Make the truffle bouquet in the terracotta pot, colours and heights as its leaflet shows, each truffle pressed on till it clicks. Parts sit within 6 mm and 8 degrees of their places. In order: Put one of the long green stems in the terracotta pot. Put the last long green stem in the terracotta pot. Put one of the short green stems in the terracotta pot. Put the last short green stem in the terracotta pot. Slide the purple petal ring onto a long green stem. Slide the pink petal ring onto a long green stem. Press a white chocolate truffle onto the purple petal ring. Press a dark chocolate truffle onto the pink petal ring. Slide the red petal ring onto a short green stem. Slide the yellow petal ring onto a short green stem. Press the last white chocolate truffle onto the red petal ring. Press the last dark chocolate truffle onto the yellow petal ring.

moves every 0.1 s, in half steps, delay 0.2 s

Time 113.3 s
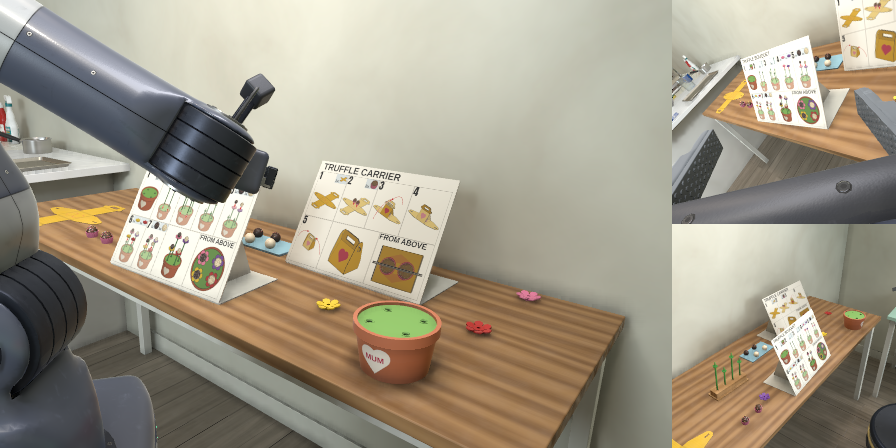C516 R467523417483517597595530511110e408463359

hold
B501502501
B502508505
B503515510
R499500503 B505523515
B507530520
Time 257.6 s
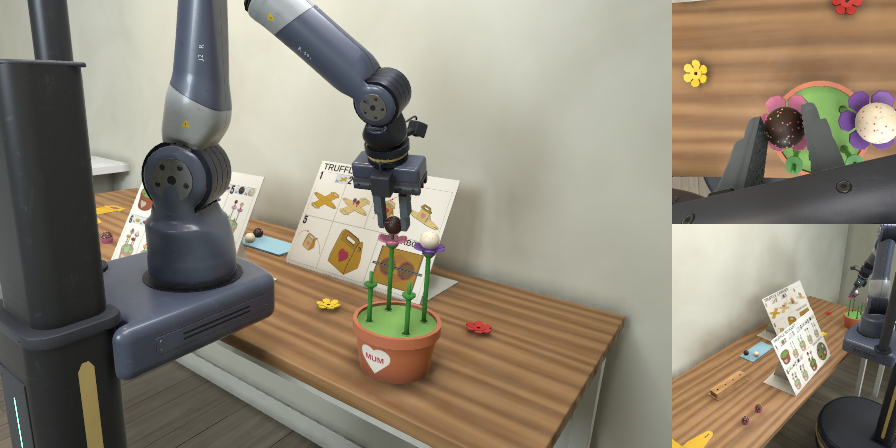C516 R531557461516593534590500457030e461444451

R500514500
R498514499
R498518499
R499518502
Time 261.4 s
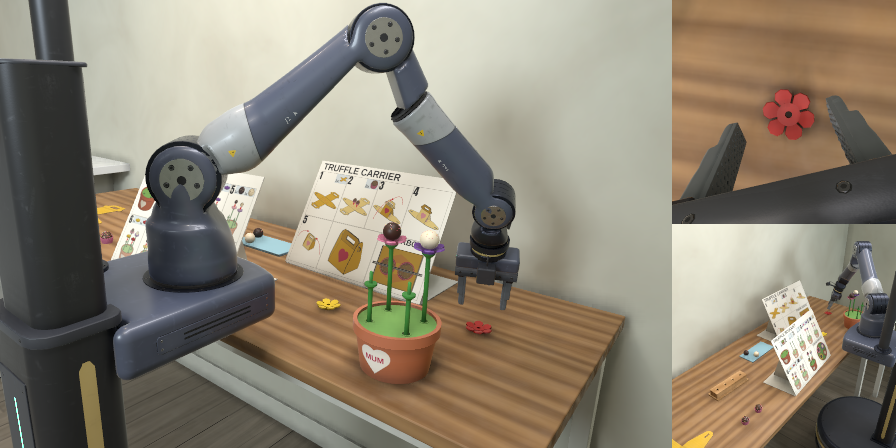C516 R579602483510594532596500472068e519481460

hold
R498496499
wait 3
R496510500500498500500
R496524500
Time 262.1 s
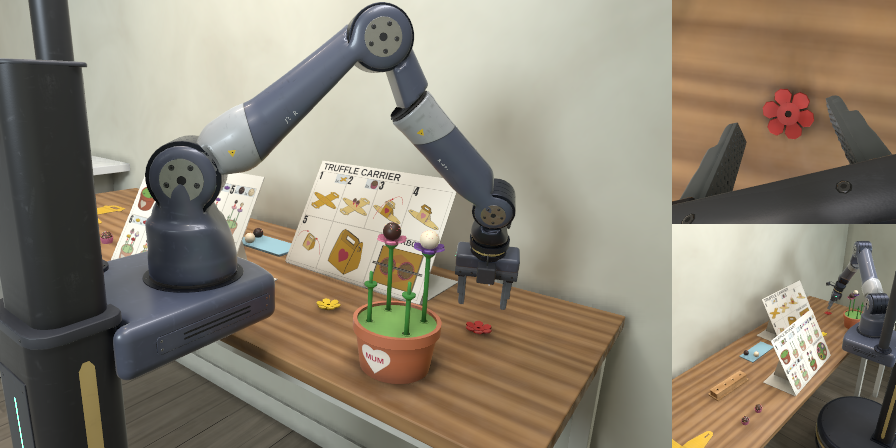C516 R579601483510594532596500472068e519481460

R498536499500498500500
R498544499
R496544498
R498538499
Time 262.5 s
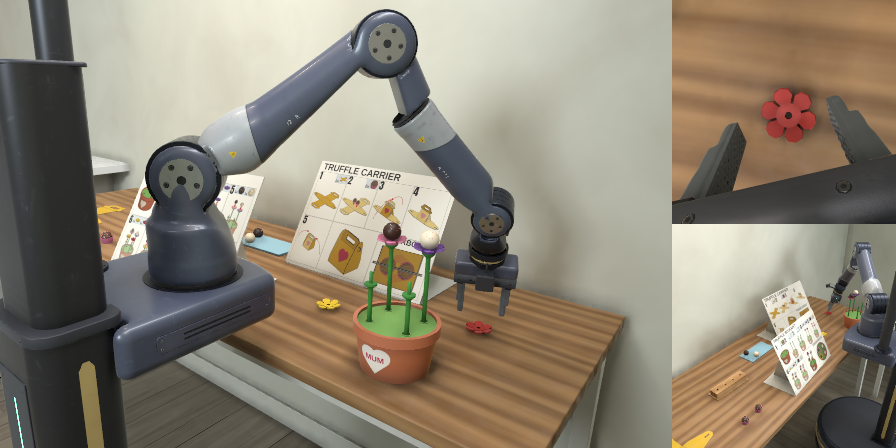C516 R579607483509594533596500473068e522486460

R498526499
R498514499
R498506499
hold
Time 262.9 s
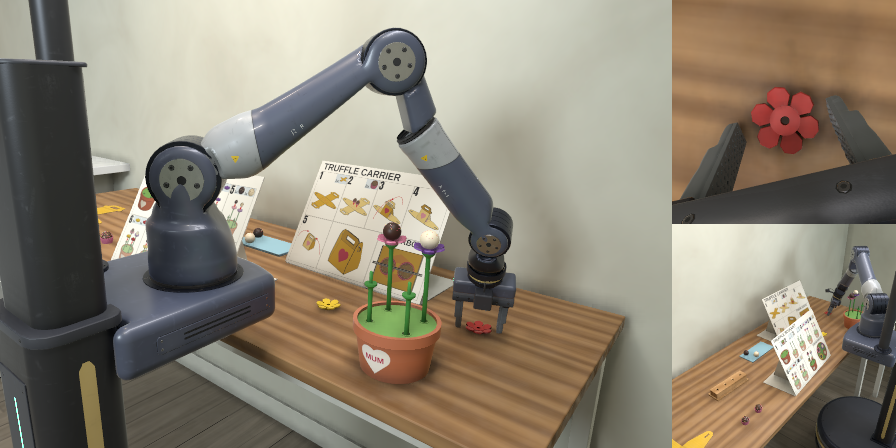C516 R579615483509594533596500473068e524490460

hold
R498500499500500500476
hold
hold
R497500501
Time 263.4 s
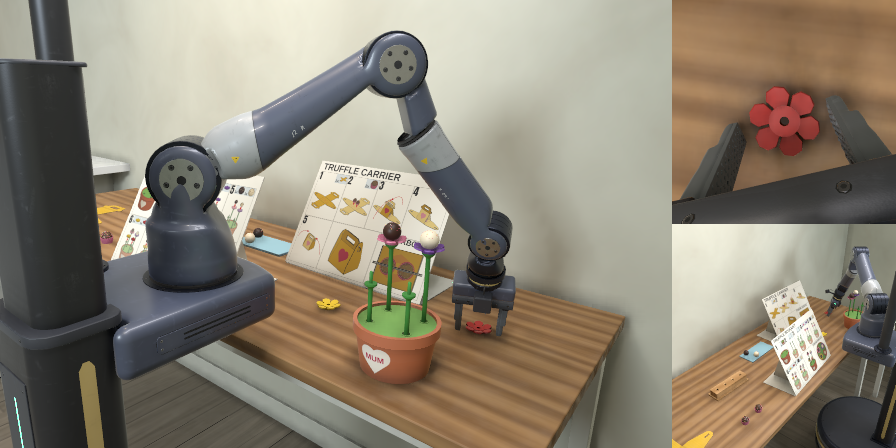C516 R579616483509594533596500473064e525490460

hold
hold
R497490501
R497474501
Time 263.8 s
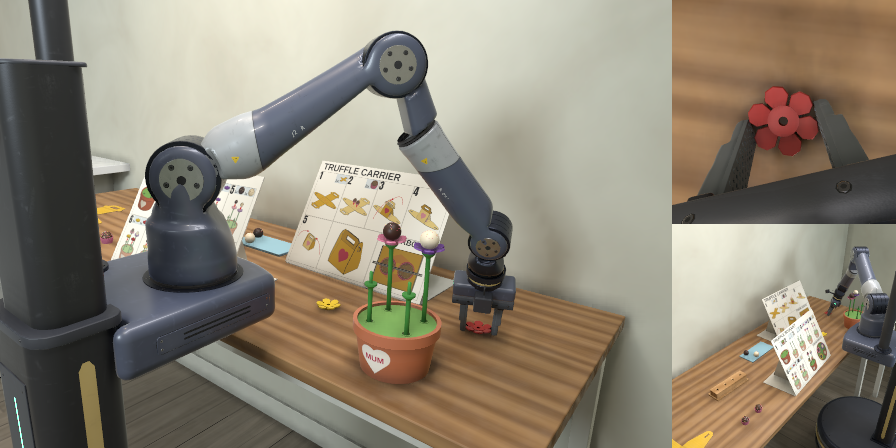C516 R579616483509594533596500473050e525490460

R500446500
R500416500
R498396499
R496392500
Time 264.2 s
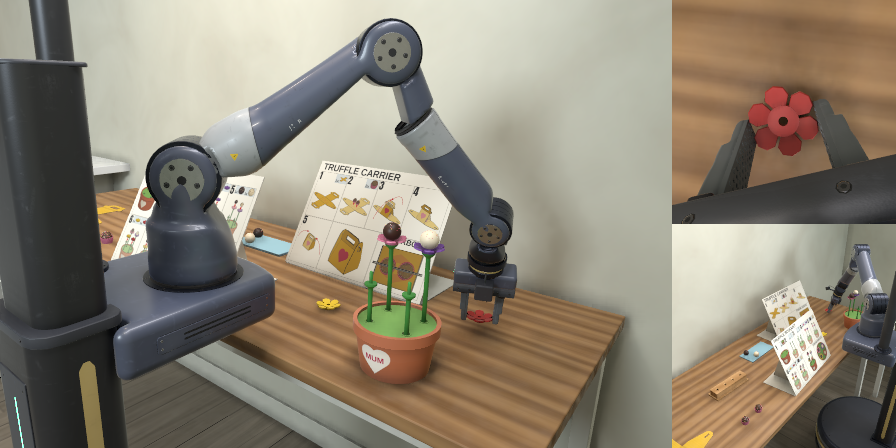C516 R579604483509594533596500473050e520483460

R495390497
R492388494500502500500
R487392489500506500500
R480394486499510502500
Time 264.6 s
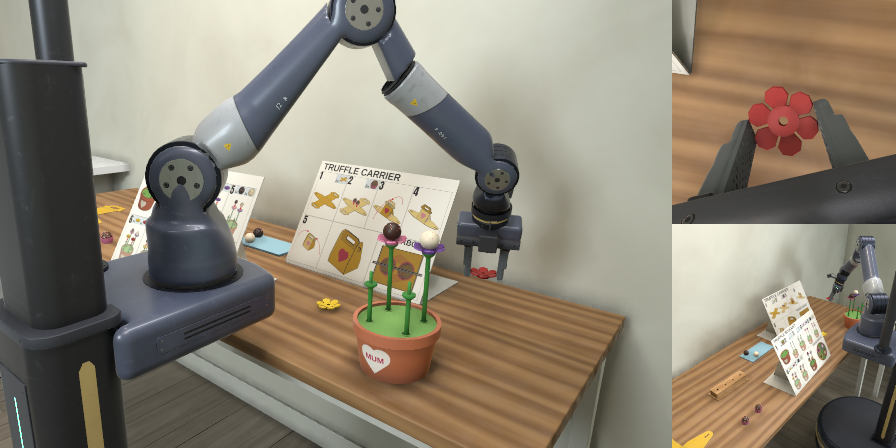C516 R578580482510594532596499473050e508468459

R469398476499516502500
R458406467502522501500
R445420458502528501500
R436438449500534500500
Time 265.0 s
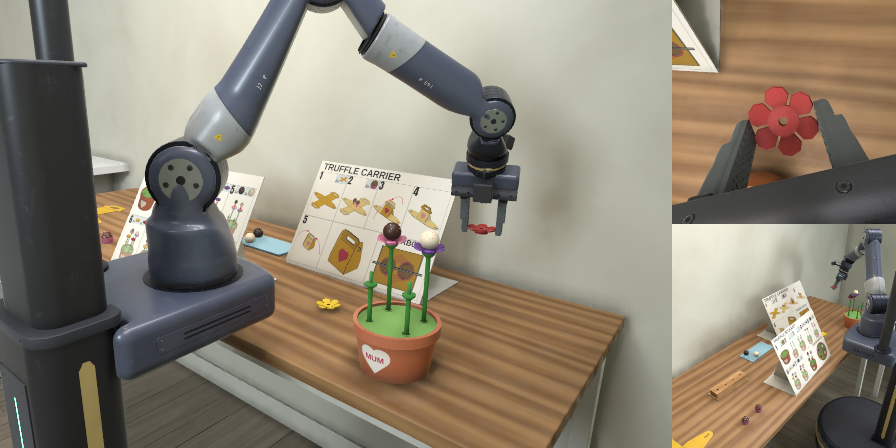C516 R571558477513594531592500461050e492456456

R430454442500536500500
R427466440499538502500
R427478440499538502500
R424488437497538501500
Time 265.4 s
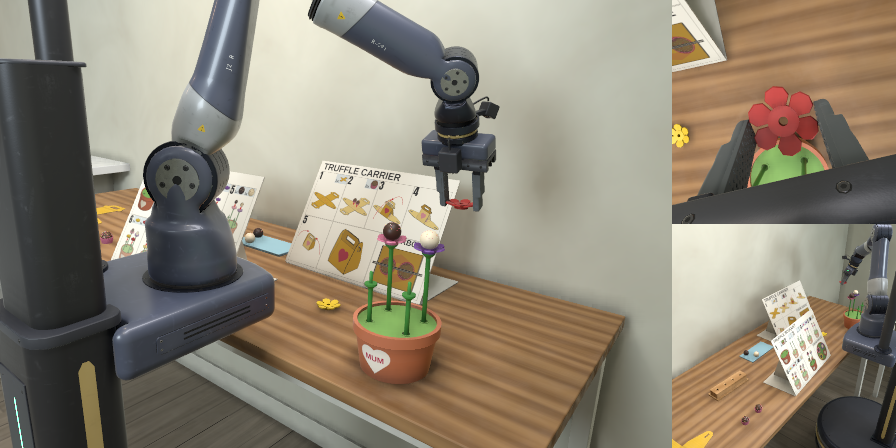C516 R557547465521594527578500438050e472447452

R424498437499538502500
R422504436500538500500
R427518440498534499500
R431538445497532501500
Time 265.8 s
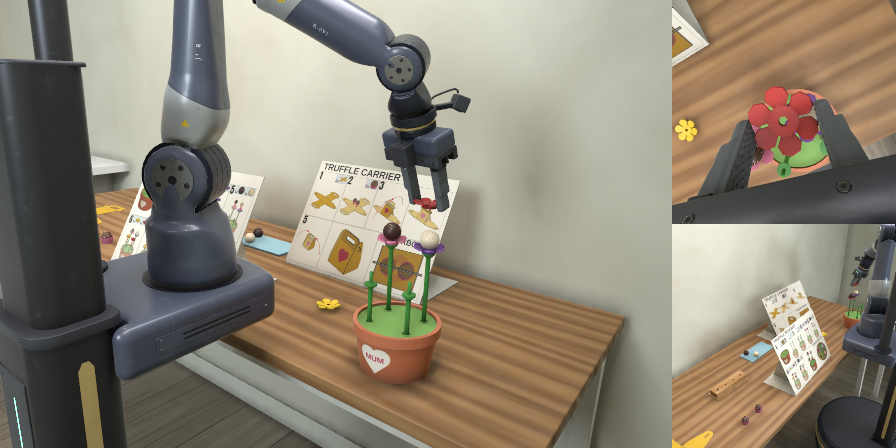C516 R540545451528594520557500418050e453443452

R445558453499528502500
R463576467499518502500
R480576481499510502500
R491558491
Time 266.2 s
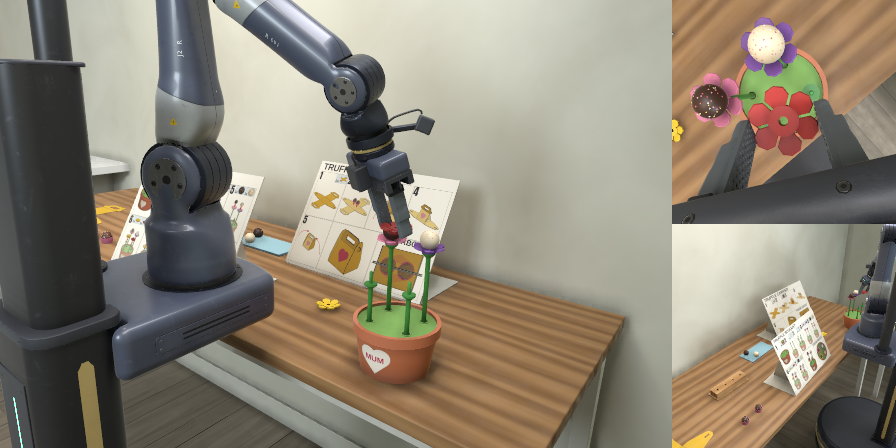C516 R527557441531594513539500408050e451443451

R497536496
hold
R499502502
hold
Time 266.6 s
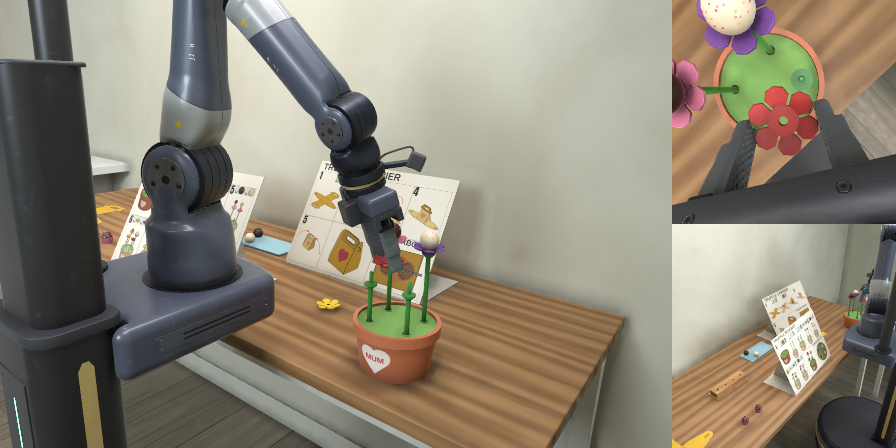C516 R526566440531594513537500407050e459444449

R500500500
R508500497
R522502495
R531506491
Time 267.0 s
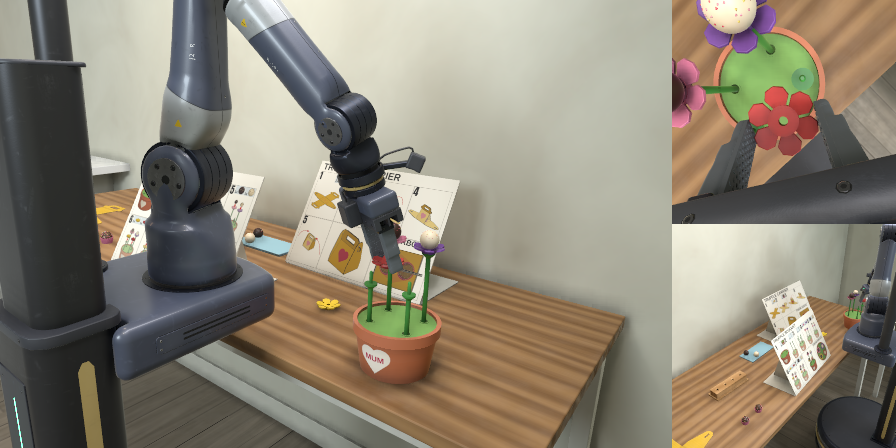C516 R527566440531594513538500407050e459444449

R534508490
R529508492
R520512496
R510512498
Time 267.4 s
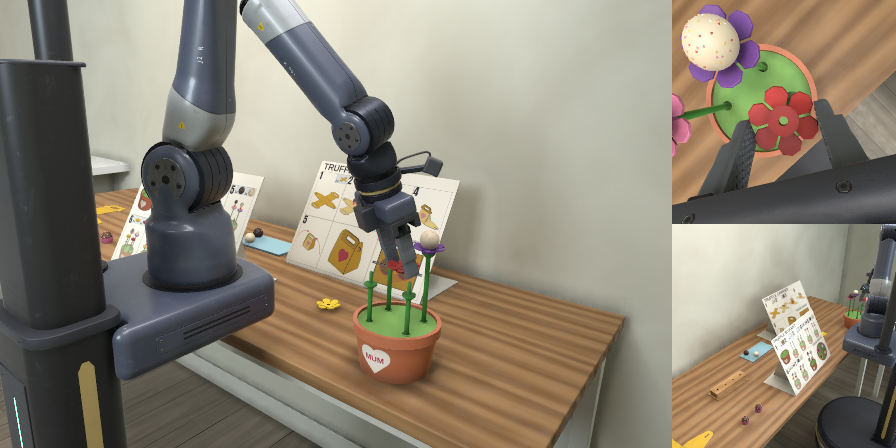C516 R534568438531594513538500407050e466445446

R503512499
R500514500
R500516500
R500518500
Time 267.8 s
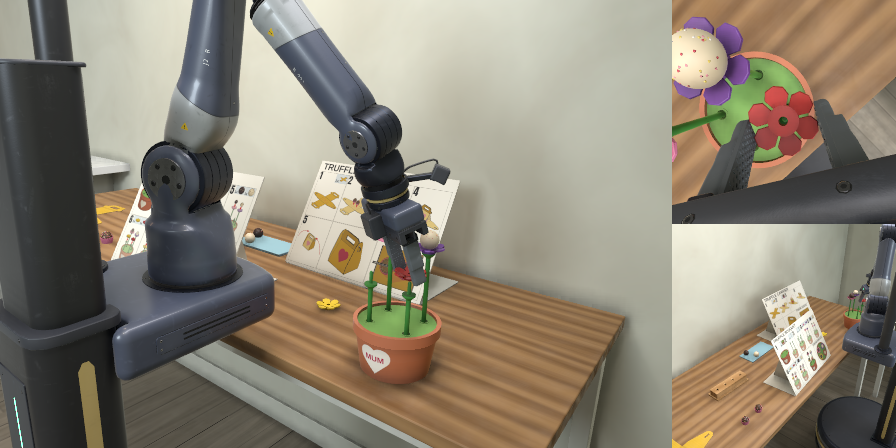C516 R535571438531594513538500407050e470446445

R498520499
R498520499
R500514500
R499510502
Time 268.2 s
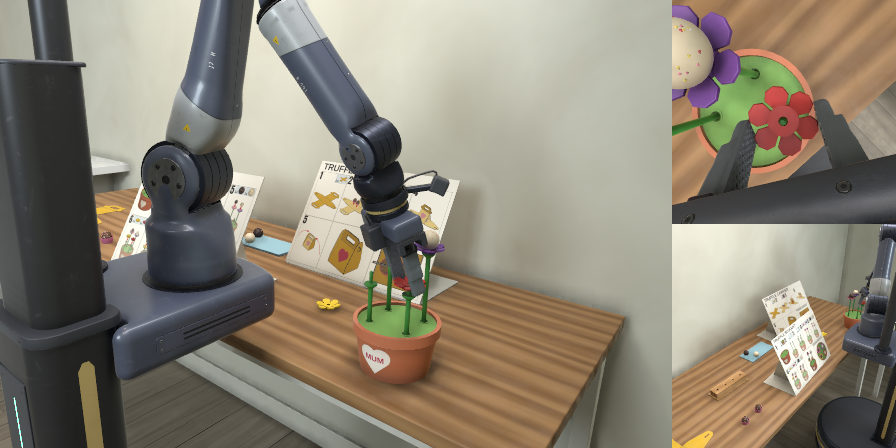C516 R535575437531594513538500407050e474448444

hold
hold
hold
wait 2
R502500501
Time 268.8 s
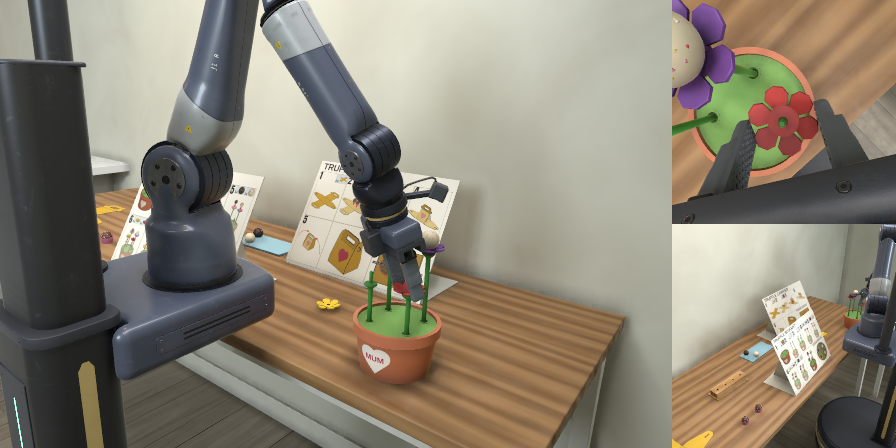C516 R535576438531594513538500407050e475448444

hold
hold
hold
hold
hold
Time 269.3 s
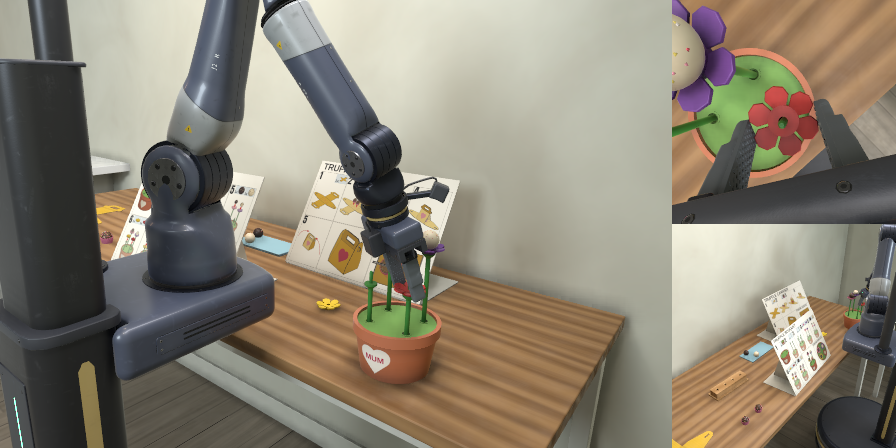C516 R535577438531594513538500407050e476448444

R500500500500500500510
R500500500500500500509
hold
hold
R496492500
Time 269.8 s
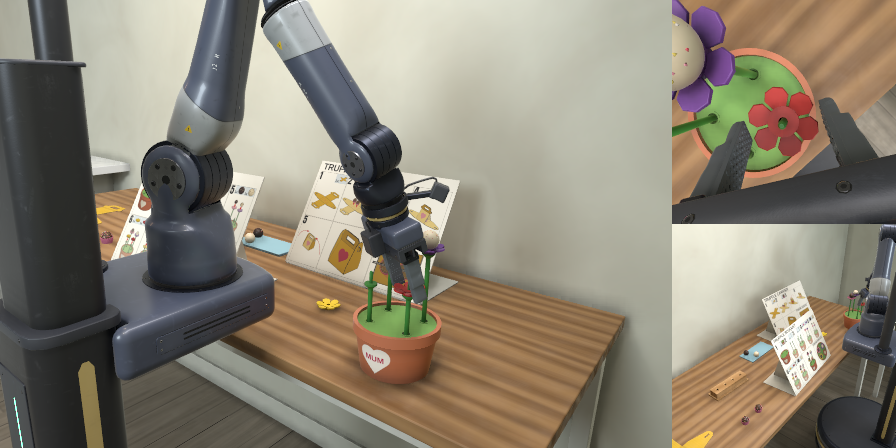C516 R535577438531594513538500407059e476449444

R492478498
R485458495
R472432493
R459420493500494500509
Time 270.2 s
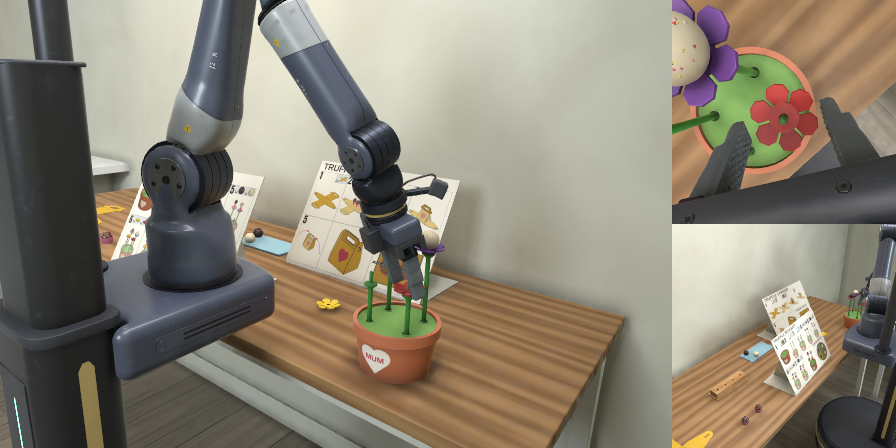C516 R534573437531594513538500407059e470446445

R445426498500488500500
R437450505499482502500
R431482513499474502500
R432514521499470502500
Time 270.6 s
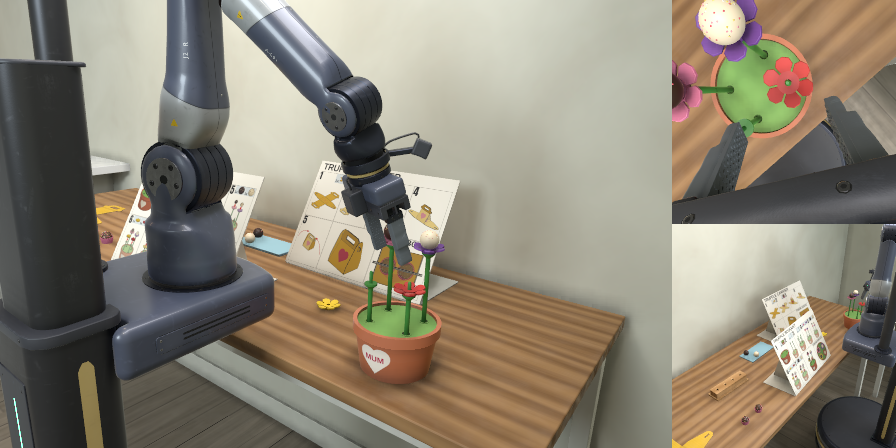C516 R524557436531594514543500410068e448443452

R435538529499466502500
R441550536500464500500
R450550543500464500500
R460548550497464501500
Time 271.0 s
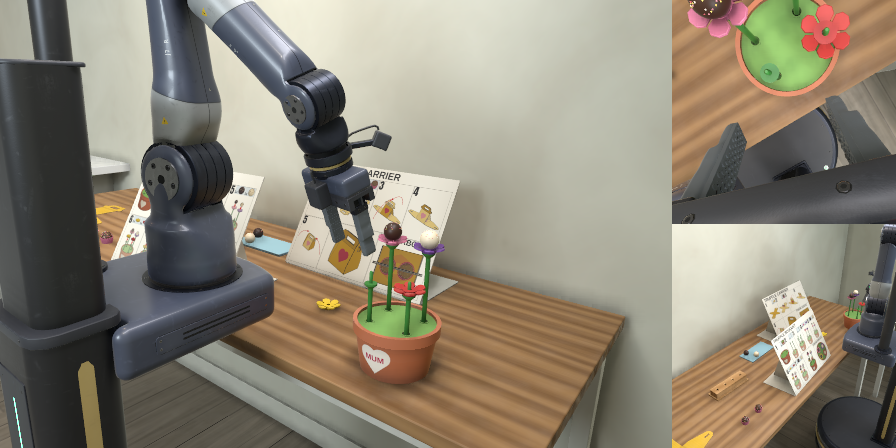C516 R509561442526594520564499423068e444443454

R469546556497464501500
R475542561499464502500
R482540565499464502500
R489538568499464502500
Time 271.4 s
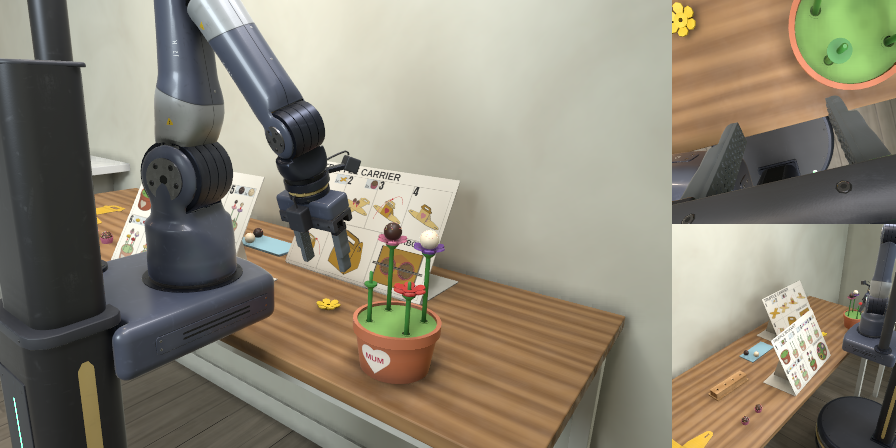C516 R501572453519595525582498443068e452443451

R494538573499464502500
R499538575500464500500
R505534578502464501500
R507534581502464501500
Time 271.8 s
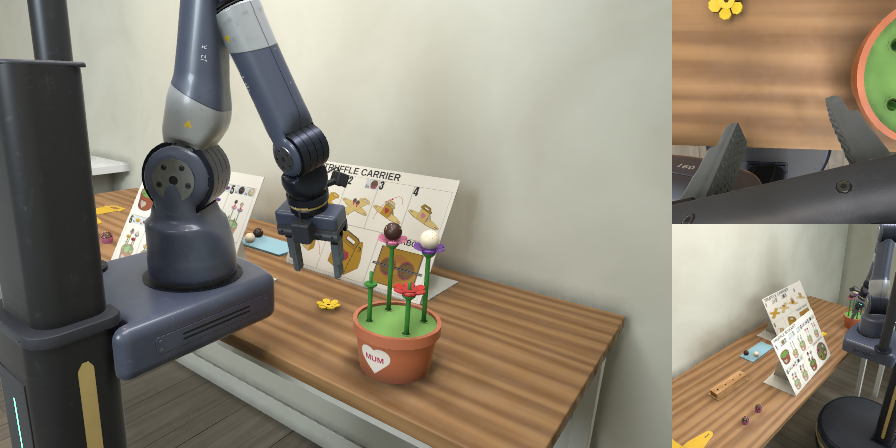C516 R499581469511595528595499468068e468446454

R512532586500464500500
R515532585500464500500
R514532587502464501500
R515534585502466501500
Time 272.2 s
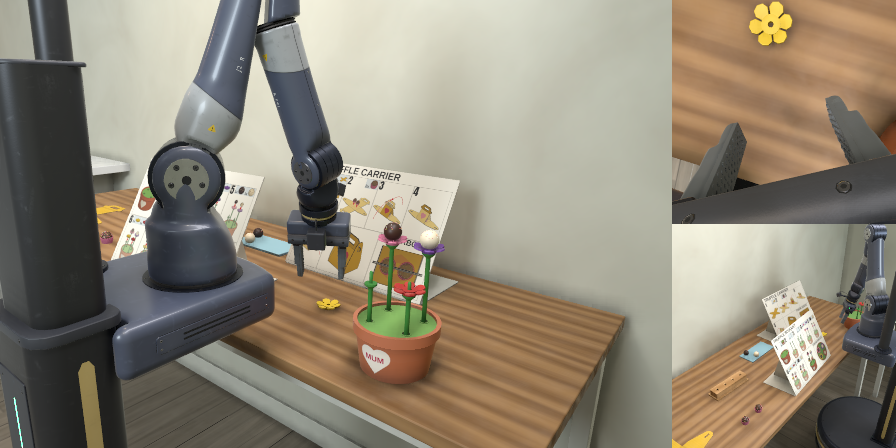C516 R500589487502596529600499495068e482451466

R514536576500468500500
R512536559500474500500
R508534535502486501500
R504526515502496501500
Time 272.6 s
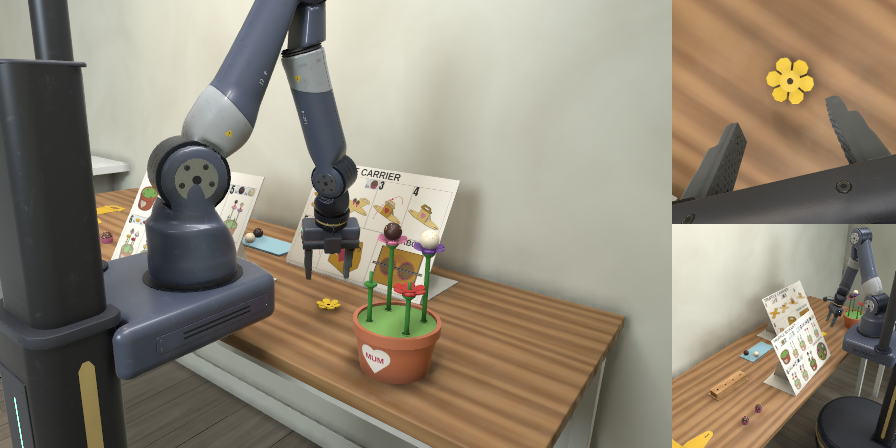C516 R503597504494596528598500521068e490460480

R503512504
hold
hold
hold
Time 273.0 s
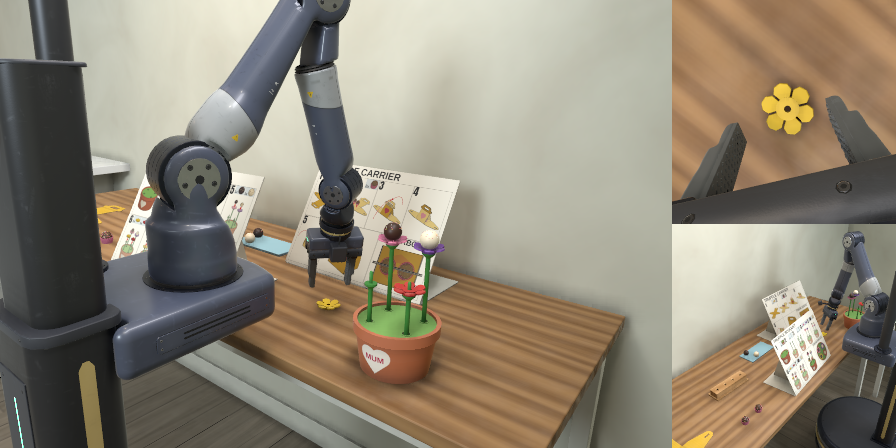C516 R503602508492596528597500525068e494463483

hold
R499510502
R499522502
R497534501500498500500
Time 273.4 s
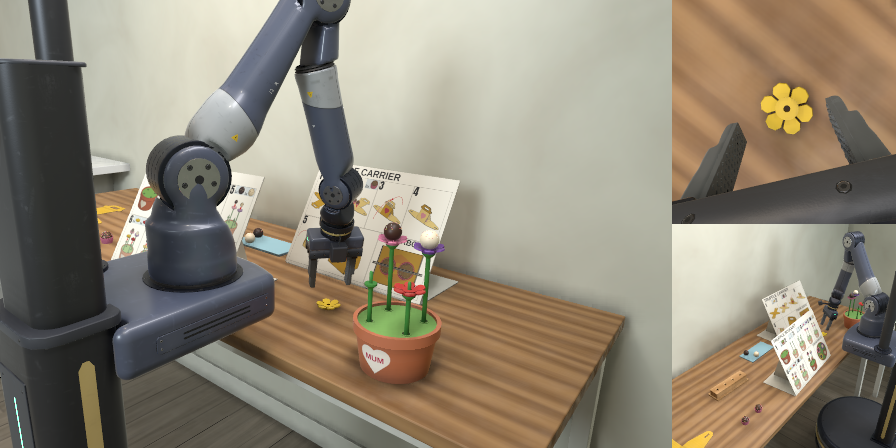C516 R503603508492596529597500525068e495464483

R497540501
R499540502
R500534500
R499524497
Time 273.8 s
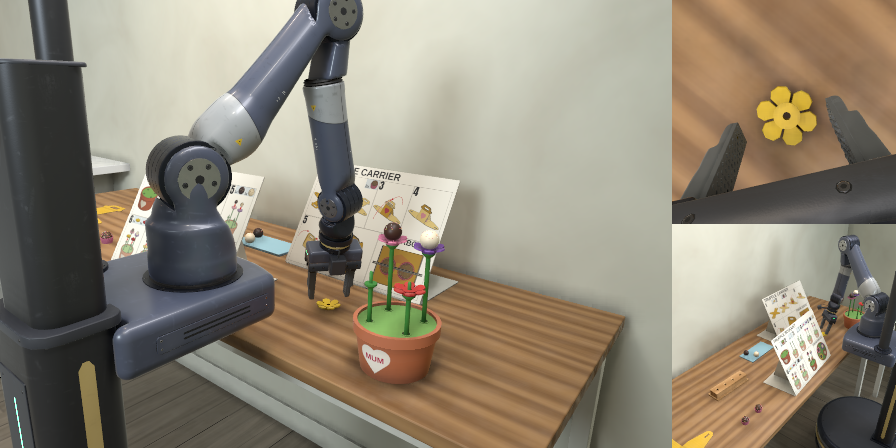C516 R503611508492595529597500525068e501471488

R499514497
R500506500
hold
hold
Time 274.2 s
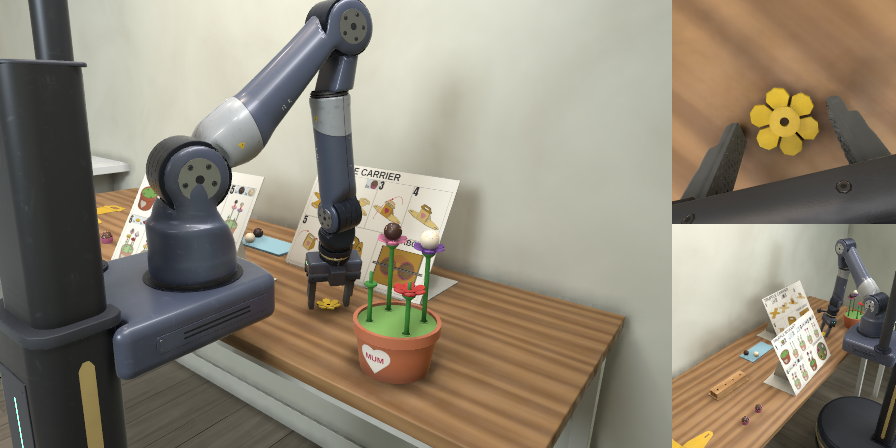C516 R503615508492595529597500525068e504475490

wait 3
R499500497
hold
R499498497
hold
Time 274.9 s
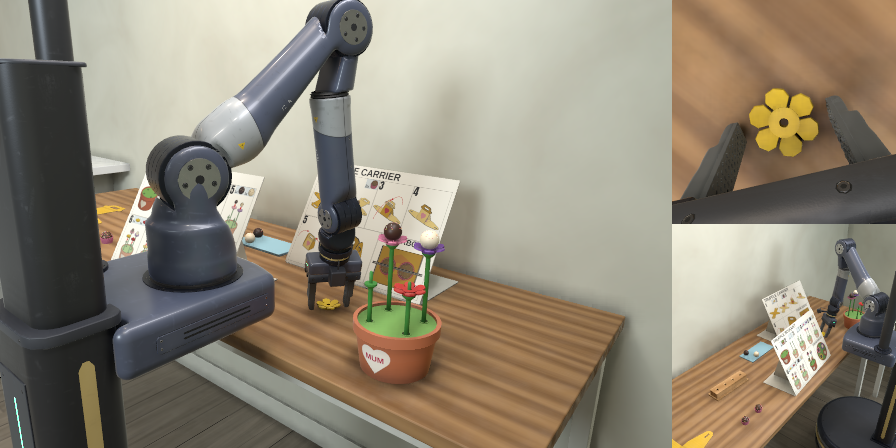C516 R503615508492595529597500525068e504475490

hold
R498500499500500500477
hold
hold
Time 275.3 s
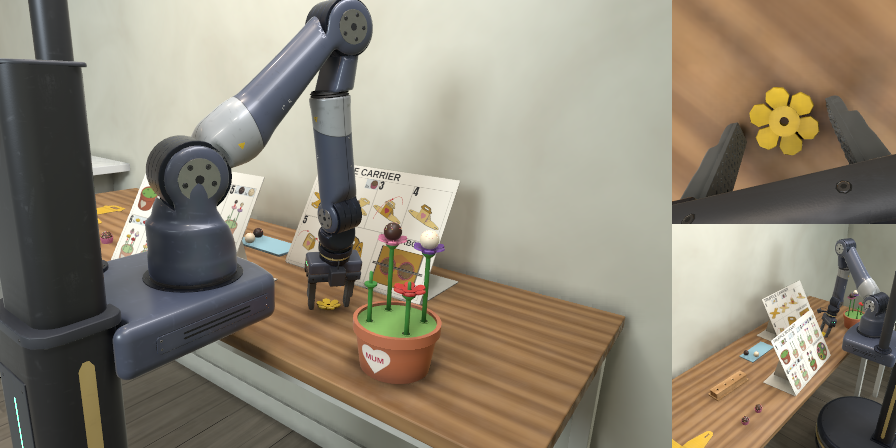C516 R503615508492595529597500525064e504475490

hold
hold
hold
R501496498
R501484498
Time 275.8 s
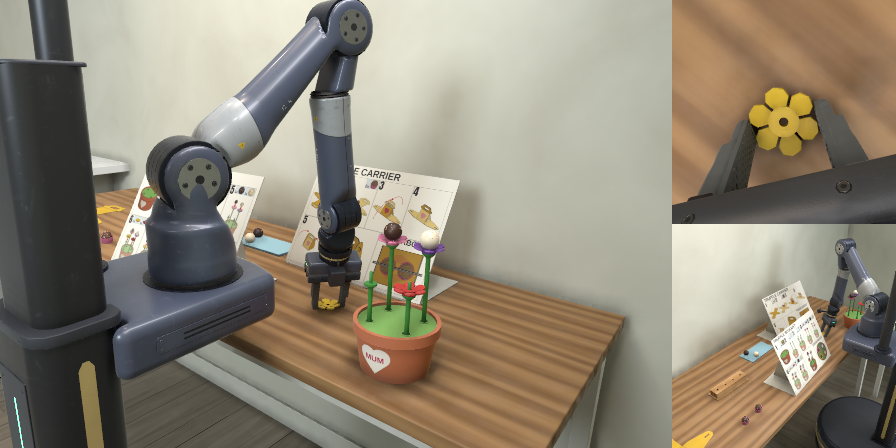C516 R503615508492595529597500525050e504475490

R499470497
R497452488501508498500
R496442476501516498500
R494448462500524500500
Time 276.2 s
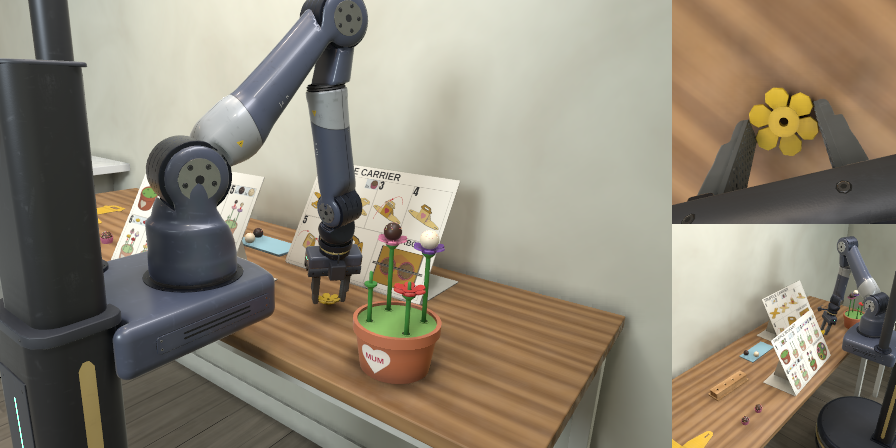C516 R503609507493595529597500523050e499469486

R494462453499530502500
R494470448500534500500
R495472446500534500500
R495472446500536500500
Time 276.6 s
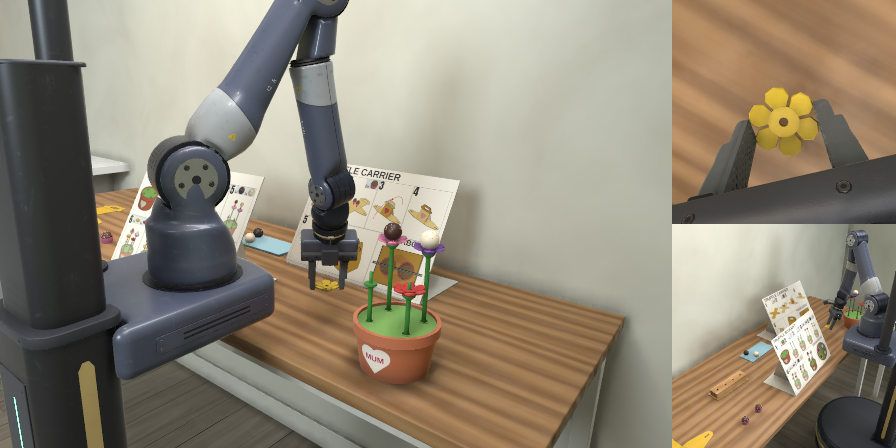C516 R502599498500595530600500501050e493459476

R498472448500536500500
R498470448500534500500
R500472449498534499500
R502472450498536499500
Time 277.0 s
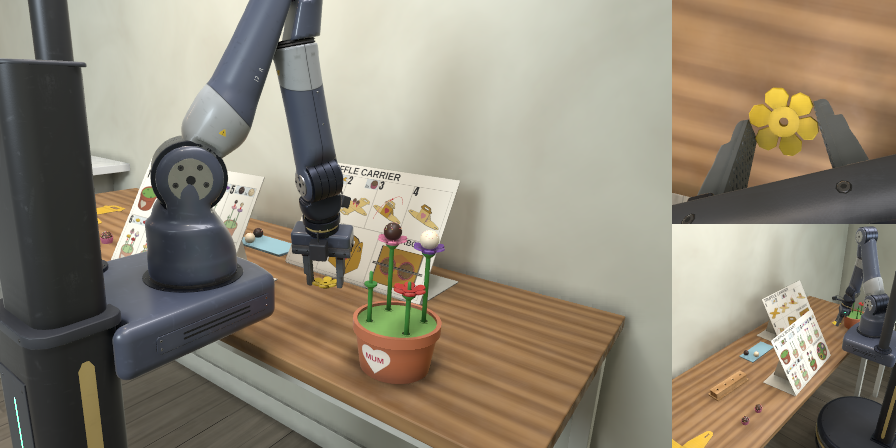C516 R502593486508595530597500475050e486453465

R504470451500536500500
R506468452500534500500
R509468453500534500500
R510468456500534500500
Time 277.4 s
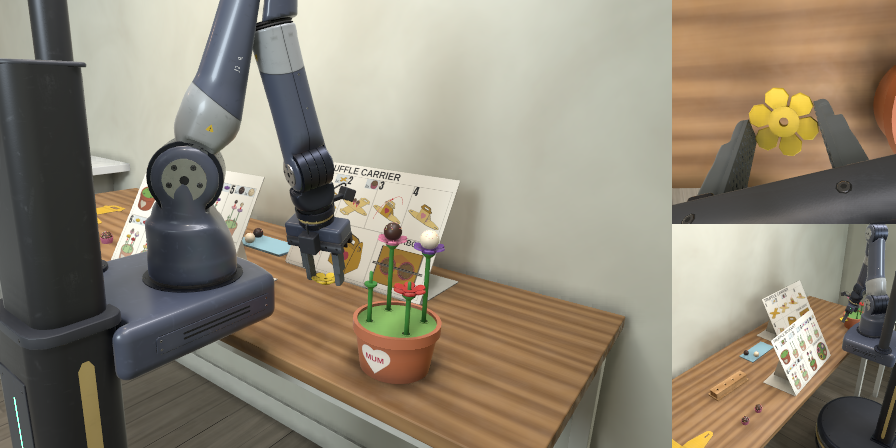C516 R502586475516595526586500450050e474448457

R511468454500536500500
R513466455497536501500
R516466457499534502500
R520464459500534500500
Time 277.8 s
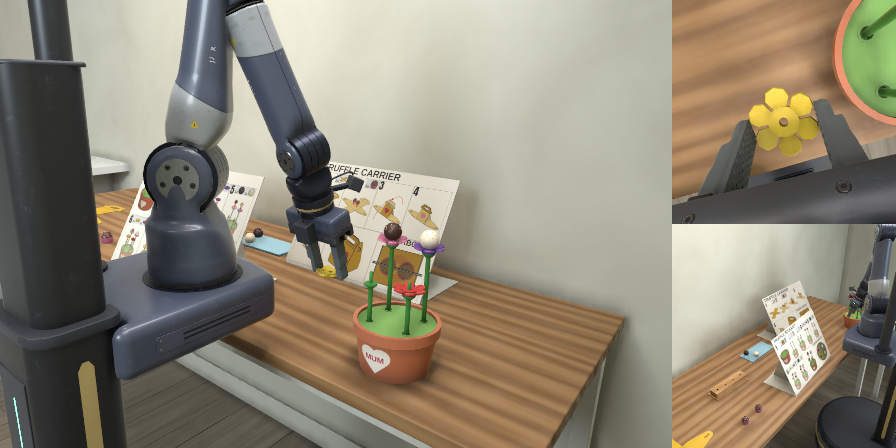C516 R505578464522595521570500429050e460444453

R520464459500536500500
R521464461500534500500
R522464464500532500500
R518474476498524499500
